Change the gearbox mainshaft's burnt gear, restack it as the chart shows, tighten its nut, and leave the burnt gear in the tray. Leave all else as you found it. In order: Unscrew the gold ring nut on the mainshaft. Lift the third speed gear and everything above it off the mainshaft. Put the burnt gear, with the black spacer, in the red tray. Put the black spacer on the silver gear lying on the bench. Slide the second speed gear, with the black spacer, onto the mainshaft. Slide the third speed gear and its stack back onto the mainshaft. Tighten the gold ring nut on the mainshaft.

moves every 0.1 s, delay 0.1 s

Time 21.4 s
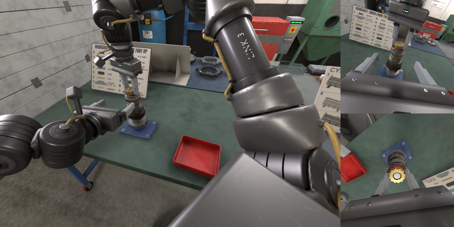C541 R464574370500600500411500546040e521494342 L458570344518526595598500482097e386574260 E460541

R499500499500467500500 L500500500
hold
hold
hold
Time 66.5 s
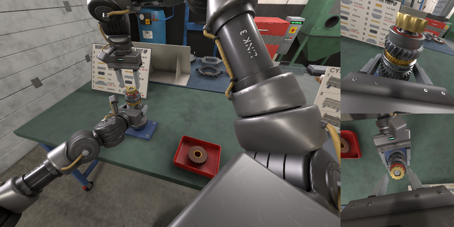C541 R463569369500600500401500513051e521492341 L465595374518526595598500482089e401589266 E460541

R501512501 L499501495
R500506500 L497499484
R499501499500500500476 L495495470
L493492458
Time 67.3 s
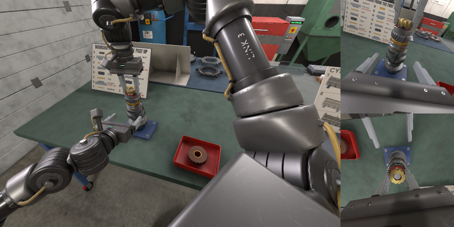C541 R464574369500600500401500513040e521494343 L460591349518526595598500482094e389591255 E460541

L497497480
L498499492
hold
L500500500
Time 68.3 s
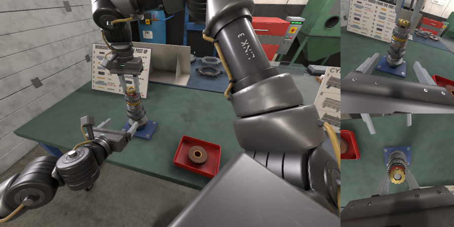C541 R464574369500600500401500513040e522494343 L459590342518526595598500482094e384591251 E460541

hold
hold
R501501502500511500500
R501502502500524500500
R501502502500538500500
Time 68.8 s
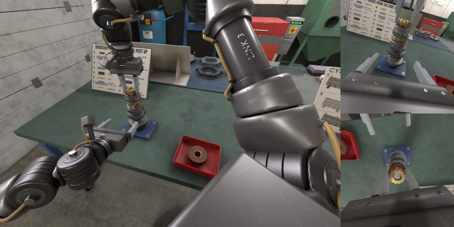C541 R464574369500600500402500519040e522495344 L459590342518526595598500482094e384592251 E460541

R501502502500549500500
R501502502501554500500e502504503
R502502502501554500500
R502502501500554500500e502501501
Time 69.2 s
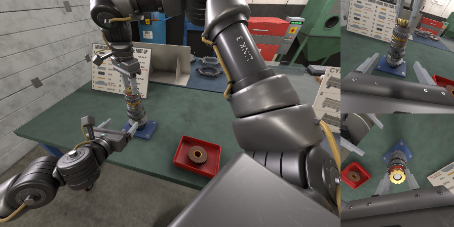C541 R463574369500600500434500575040e522497345 L459590342518526595598500482094e384592251 E460541

R502502501500554500500e502498499
R502502501500555500500e501499500
R503502501500555500500e501501501
R503502500500555500500e501502502
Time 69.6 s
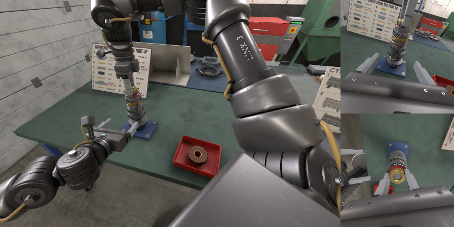C541 R463574369500600500507500600040e522497345 L459590342518526595598500482094e385592251 E460541

R503502500500555500500e501500501
R502502499500554499500
R502502499500555499500e500501500
R502502499500555500500e500499500
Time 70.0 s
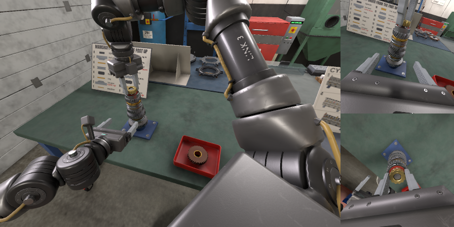C541 R463574370500600500577500564040e522497346 L459590342518526595598500482094e384591251 E460541

R502502499500555500500e500498499
R501502498500554500500
R501502498499554500500e499502501
R500502498499555500500e499499499
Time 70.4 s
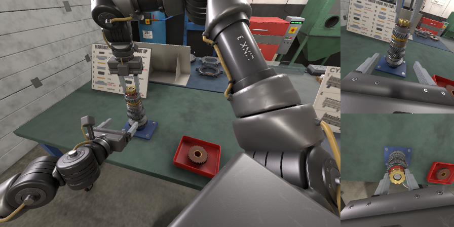C541 R464574370500600501599500490040e522497346 L459590342518526595598500482094e384592251 E460541

R500502498500554500500
R499502499500554500500e500502501
R499502499499554500500e500500500 L499500500
R499502499500554500500e500499499
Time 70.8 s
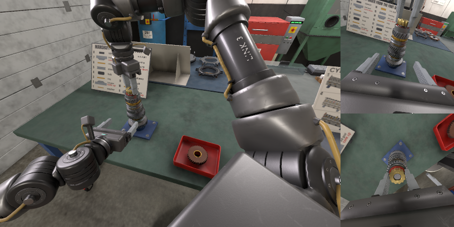C541 R464574370500600501561500421040e522497345 L458590342518526595598500482094e384591251 E460541

R499502499500555500500
R499502500500554501500e501501501
R499502500500554501500e501499500
R499502500500554500500e500500500
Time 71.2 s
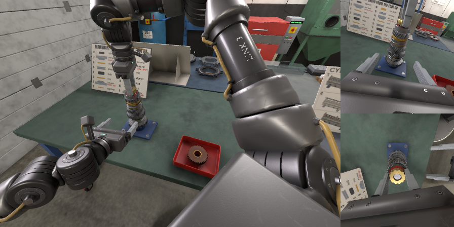C541 R464574369500600500486500401040e522497346 L458590342518526595598500482094e384591251 E460541

R499502501500555500500
R499502501500554500500e501503503 L500501501
R499502501500550500500e501501501
R500502502500532500500
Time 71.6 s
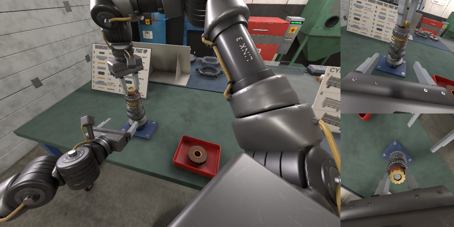C541 R464574369500600500419500441040e522498346 L458590342518526595598500482094e384592251 E460541

hold
L500500500
hold
R500500501
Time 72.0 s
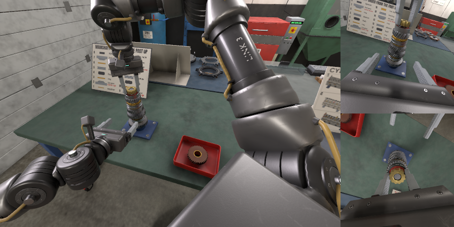C541 R464574369500600500406500465040e522498347 L459590342518526595598500482094e384592251 E460541

hold
hold
hold
R500500500
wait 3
R500500500500496500510
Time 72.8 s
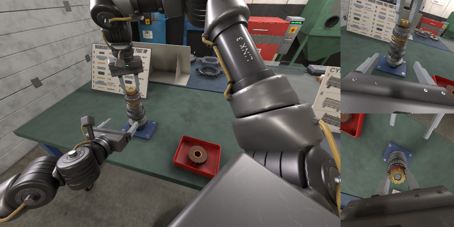C541 R464574369500600500406500465040e522498346 L458590342518526595598500482094e384592250 E460541

R500501501500477500500
R500501502500457500500
R500500501500447500500e500491492
R500500500500444500500
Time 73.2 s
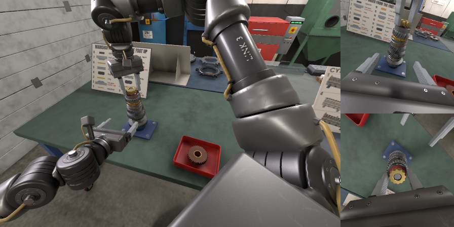C541 R464574369500600500422500437050e522497345 L458590342518526595598500482094e384592250 E460541

R500500499500444500500
R500499499500445500500e501497498
R500499500500445500500e501501501
R500500501500444500500e501503503
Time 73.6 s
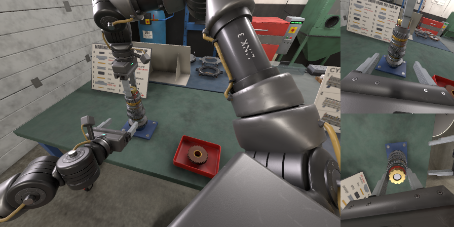C541 R464574369500600500494500400050e521494343 L458590342518526595598500482094e384591251 E460541

R500501500500444500500
R500500500500444500500e500500500
R500499499500444500500e500501501
R500500500500445500500
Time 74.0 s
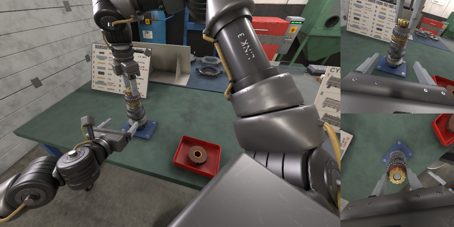C541 R464574369500600500570500429050e522494343 L458590342518526595598500482094e384592250 E460541

R500500500500445500500e500500500
R500499500500445500500
R500500500500445500500e500501501
R500500500500445500500e501502502
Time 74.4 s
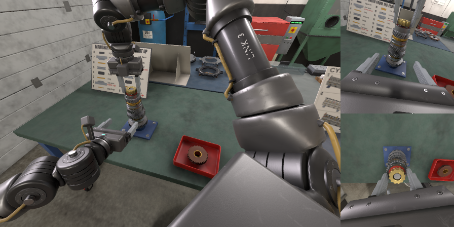C541 R464574369500600500600500504050e521494343 L458590342518526595598500482094e384592250 E460541

R500500500500444500500
R500499500500443500500e500500500
R500499499500444500500
R500500500500444500500e501501501
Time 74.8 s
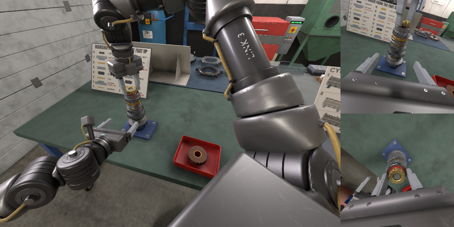C541 R464574369500600500565500576050e521494343 L458590342518526595598500482094e384592250 E460541

R501500500500445500500e501501501
R500500500500445500500e501500500
R500500500500444500500e500500500
R500499500500444500500e500500500
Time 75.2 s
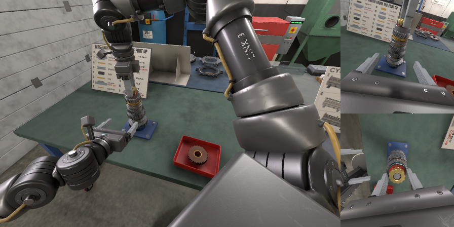C541 R464574369500600500488500599050e522494343 L458590342518526595598500482094e384592250 E460541

R500500500500444500500e500500500
R500500500500444500500
R500500500500444500500e499498498
R500499499500447500477
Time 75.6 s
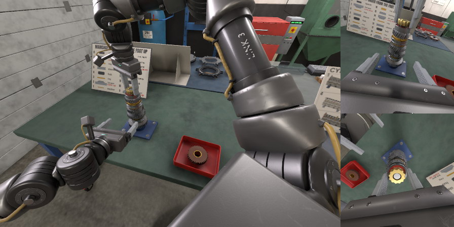C541 R464574369500600500419500558050e522494342 L458590342518526595598500482094e384592250 E460541

R500499500500468500500
R500499500500494500500
R500500499500523500500
R500500499500545500500
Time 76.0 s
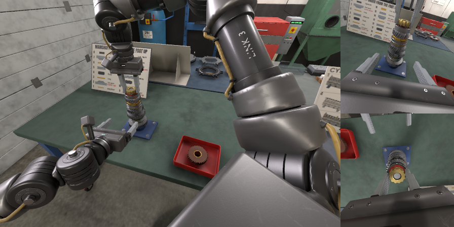C541 R464574370500600500401500515040e521493342 L458590342518526595598500482094e384592251 E460541

R500500499500554500500
R500500499500556500500
R500500500500557500500e500506505
R500500500500557500500
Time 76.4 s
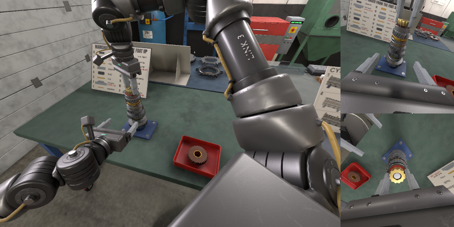C541 R464574369500600500436500577040e522496345 L458590342518526595598500482094e384592250 E460541

R500500500500556500500e500501501
R500500500500556500500e500499499
R500500500500556500500e500499499
R500500500500555500500e500499499
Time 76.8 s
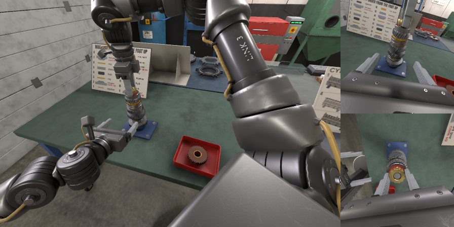C541 R464574369500600500515500599040e522497346 L458590342518526595598500482094e384592251 E460541

R500500500500556500500e500500500
R500500500500556500500e500499499
R500500501500556500500
R500500501500556500500e500501501
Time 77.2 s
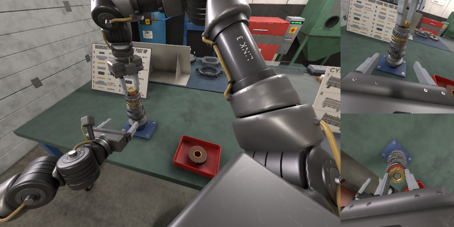C541 R464574369500600500583500556040e522497345 L458590342518526595598500482094e384592251 E460541

R500500501501556500500e501499500
R500500501501556500500e500499499
R500500501500556500500e500499499
R500500501500556500500e500500499
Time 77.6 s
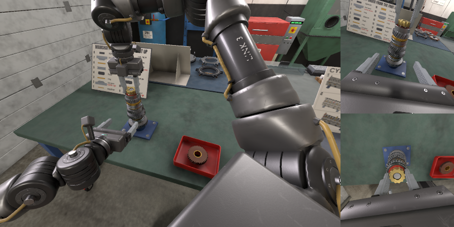C541 R464574369500600500597500477040e522497346 L459591342518526595598500482094e384592251 E460541

R501500501501556500500e500498499
R501500501500555500500
R501500501500556500500e500500500
R501500500500557500500e500499499
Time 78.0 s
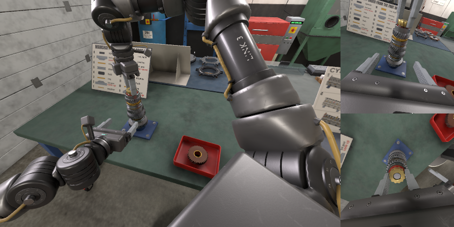C541 R464574369500600500549500413040e522498346 L459590342518526595598500482094e385592251 E460541

R501500500500556500500e500499499
R501500500500556500500e500498499
R501500500500556500500e500500500
R501500500500556500500e500502502
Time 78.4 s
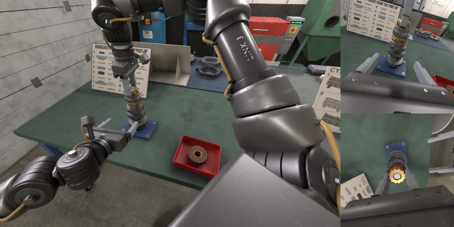C541 R464574369500600500468500405040e522497346 L459590342518526595598500482094e384591251 E460541

R501500500500556500500e500502502
R501500500500552500500
R501500500500533500500
hold
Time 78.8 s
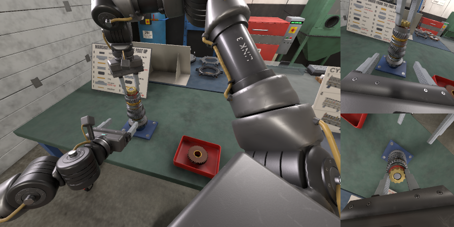C541 R464574370500600500409500458040e522498347 L459590342518526595598500482094e384592251 E460541

hold
hold
R501500499500477500510e499494495
R501500499500454500500
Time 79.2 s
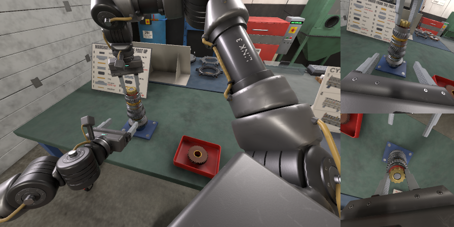C541 R464574370500600500405500468040e522499347 L459590342518526595598500482094e384592251 E460541

R500500500500444500500
R499500500500444500500e498489491
R500500500500444500500e499493494
R500499499500443500500
